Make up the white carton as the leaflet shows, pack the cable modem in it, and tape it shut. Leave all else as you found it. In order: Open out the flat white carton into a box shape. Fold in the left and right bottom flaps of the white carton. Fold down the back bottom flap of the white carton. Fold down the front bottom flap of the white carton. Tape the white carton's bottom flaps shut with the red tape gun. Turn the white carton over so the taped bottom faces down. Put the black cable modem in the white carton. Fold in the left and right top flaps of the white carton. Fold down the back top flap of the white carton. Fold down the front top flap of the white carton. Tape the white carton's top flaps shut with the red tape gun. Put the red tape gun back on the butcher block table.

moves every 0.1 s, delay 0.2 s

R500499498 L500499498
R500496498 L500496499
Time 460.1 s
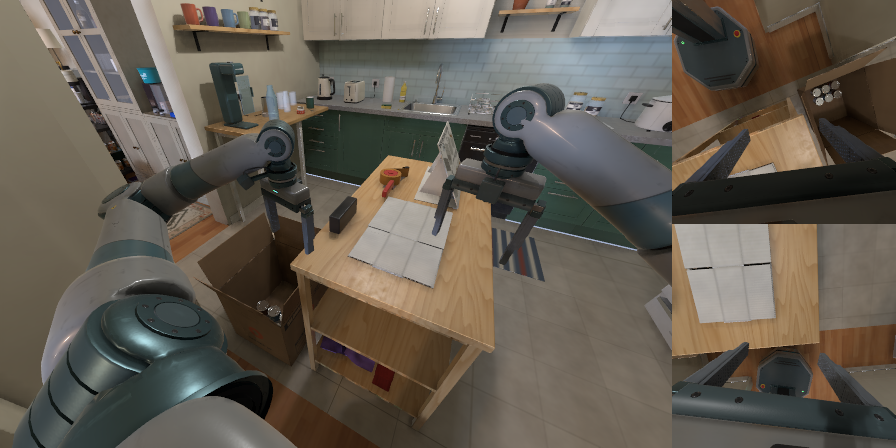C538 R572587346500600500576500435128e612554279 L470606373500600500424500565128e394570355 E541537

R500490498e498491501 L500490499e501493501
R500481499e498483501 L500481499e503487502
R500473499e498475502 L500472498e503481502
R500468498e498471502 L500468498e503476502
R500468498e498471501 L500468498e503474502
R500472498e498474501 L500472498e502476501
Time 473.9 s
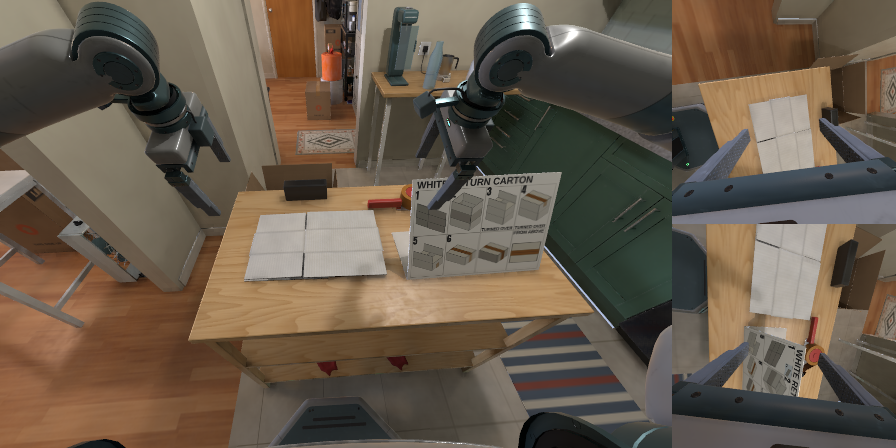C548 R544580363496595531490469594128e627535323 L430580350496595531490469594128e358539296 E494548

hold
hold
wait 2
R483512507497500500460 L498519506497500500460
R467526515494500499460 L497538514494500499460
R454541521492500498460 L495556520491500499460
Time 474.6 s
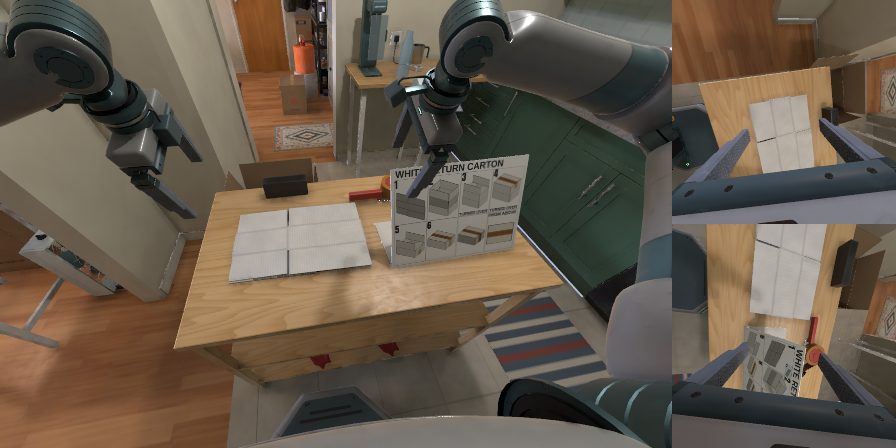C549 R540580364495595531487469594128e624535328 L426579348495595531487469594128e356539291 E492548

R451550523491500498477 L493563524490500498477
R453555520491500499500 L493565523490500498500
R458558516491500499500 L494563522491500498500
R462561514491500499500e456531521 L495563521491500499500e511531512
R465564513491500499500 L495563521491500499500e513528514
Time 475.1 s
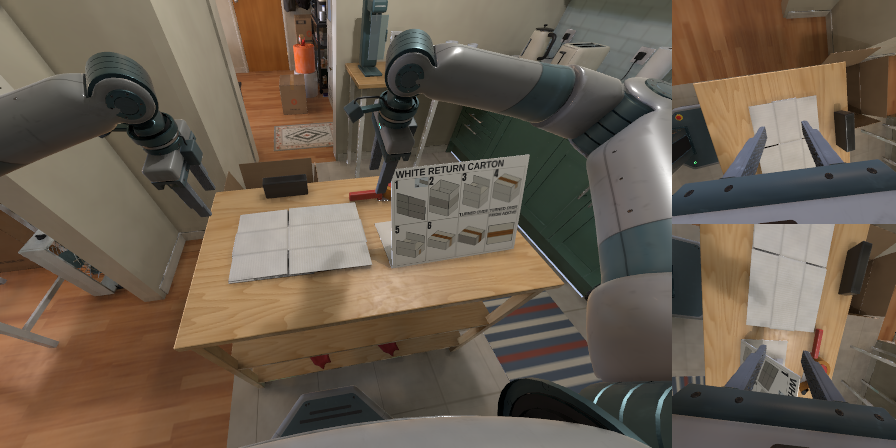C549 R525595371497598521487479597065e609542338 L424599355497598520486480597065e358549294 E492548

R467566513492500499500 L494563522491501499500
R469568513492500499500 L494563522491501498500
R472567512492500499500 L495562521492500499500
R476567510492500499500e461537508 L496561517493500499500
R484566507494500500500e470536504 L497560511
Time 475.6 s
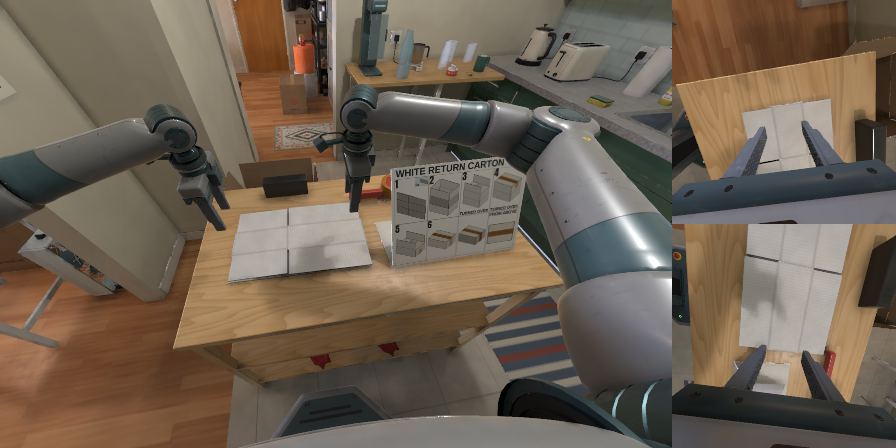C549 R511619377499600508486492599065e592554345 L422623364499600507487493599065e363560299 E492548

R493564505 L499557507
R501561502 L500554502500500500500
R505555500 L501548500
R506546500 L501539499
R504535500 L500530499
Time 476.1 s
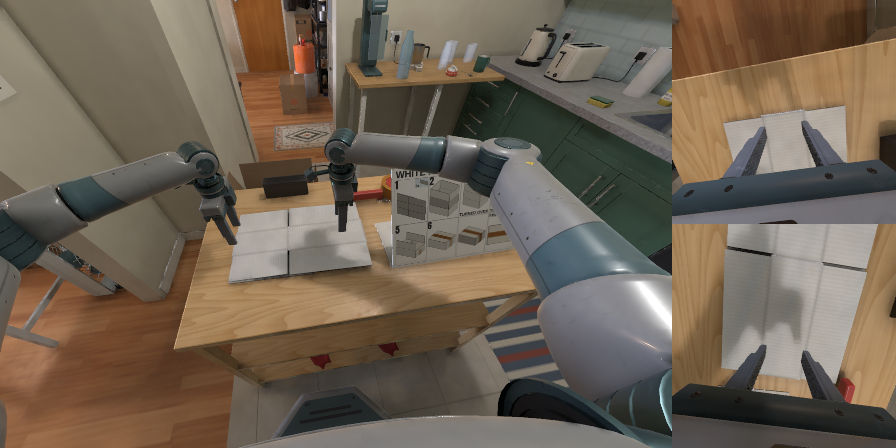C549 R505648381500600499486501599065e582571346 L421649369500600500487500599065e369574302 E492548

R502521500 L500518499
L500509499
R501510499
hold
hold
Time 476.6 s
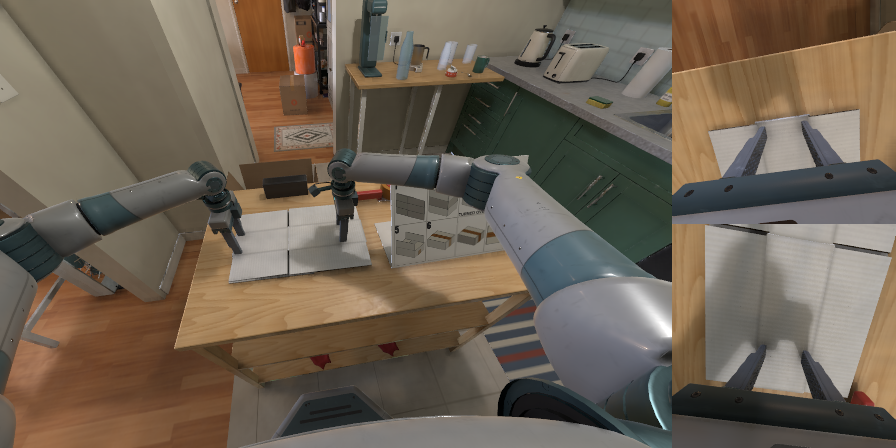C549 R505657382500600500486500599065e582576347 L420658370500600500486500599065e369578303 E492548

R493510497 L492505498
R485509496 L484504497
R476508495 L476504496
R471507494500500500500 L470504495
R469506493e475503503 L468504494
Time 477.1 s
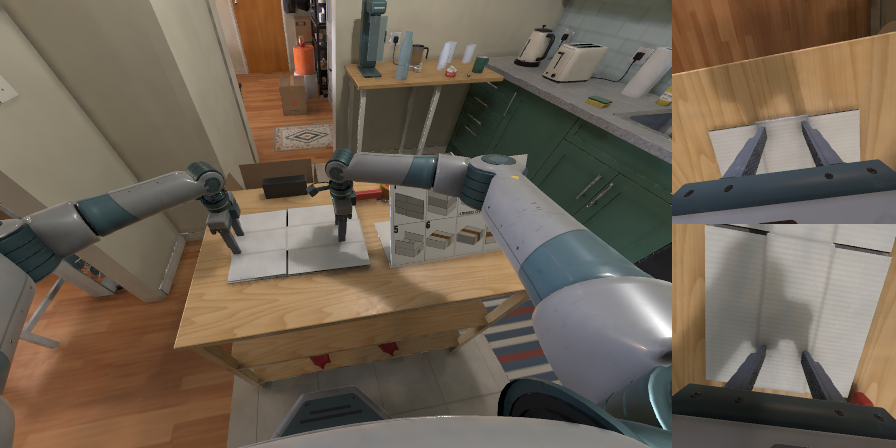C549 R503656382500600500486500599065e579576347 L418658370501600500487500599065e368578303 E492548

R469506493 L468503493
R470505493 L469503493
R471504493 L470503493
R471504493 L470503494
R473501493 L472502494
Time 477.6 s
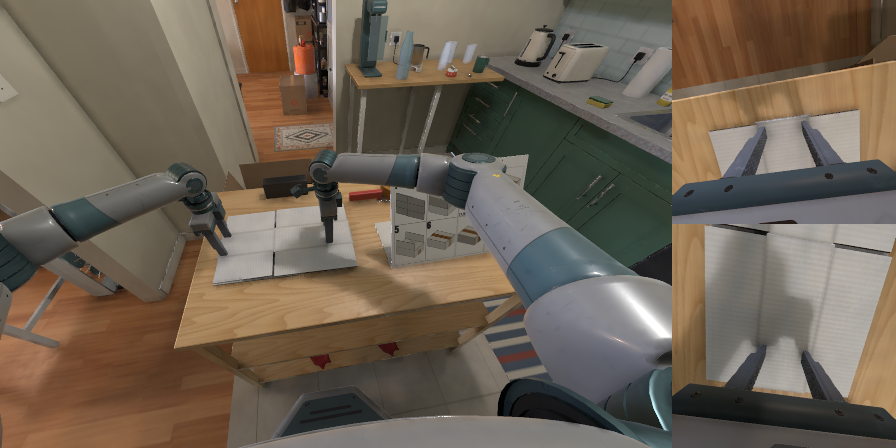C549 R493656380500600500486500599065e571576348 L408658368501600500486500599065e363577297 E492548

R480494495 L478498495
R491487497 L486493496
R512485500 L492488497e496491498
R530487502 L495485498
R545492504 L491485497
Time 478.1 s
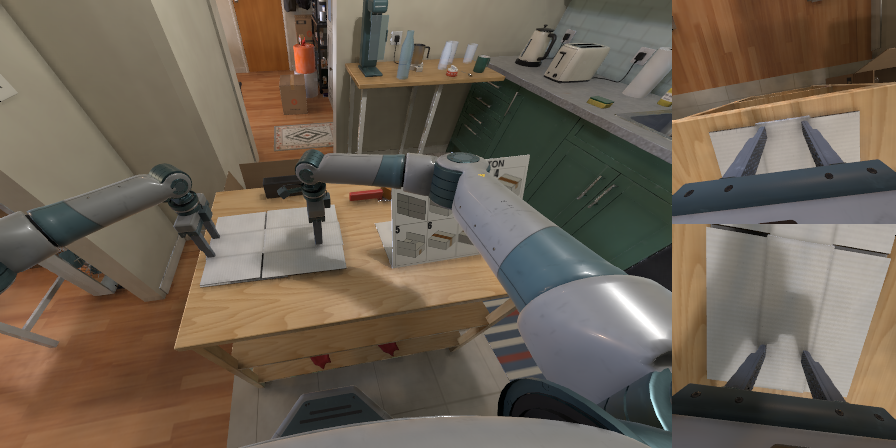C549 R486654378500600500486500599065e566575348 L400657366501600500487500599065e360575291 E492548

R551496505e541495496 L484489496
R552498506e542496494 L477492496
R549499505e538495494 L475494495
R536499503 L482495496
L491497497
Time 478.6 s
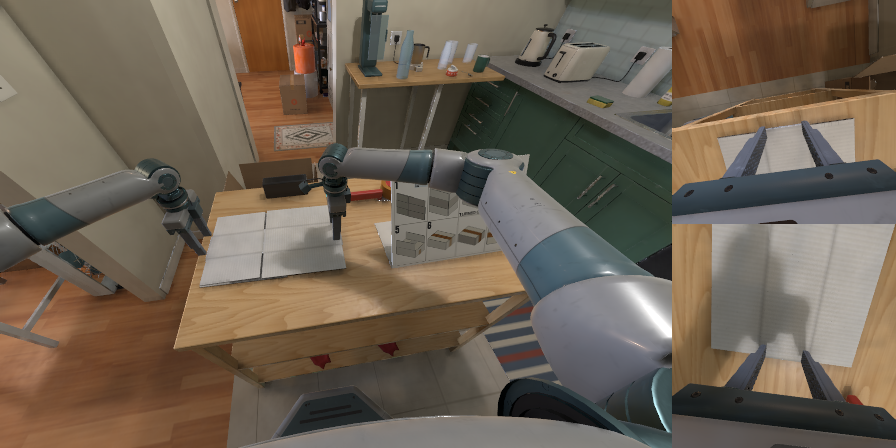C549 R504652380500600500486500599065e581573346 L393653365500600500487500599065e356572288 E492548

R509499500
hold
hold
L500499499
hold
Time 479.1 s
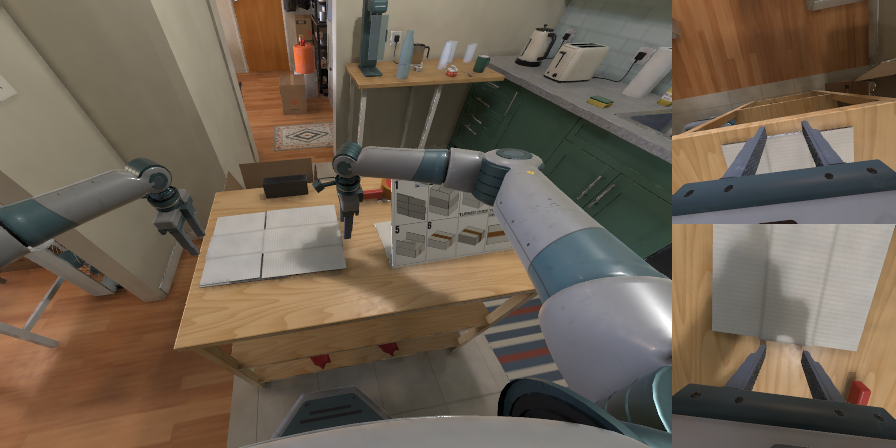C549 R509652381500600500486500599065e586572345 L390652364500600500487500599065e355572287 E492548

hold
R502510500 L502509500
R504519501 L502519501
R504525500 L503524501
R503522500 L502522501
R502515499 L502514500
hold
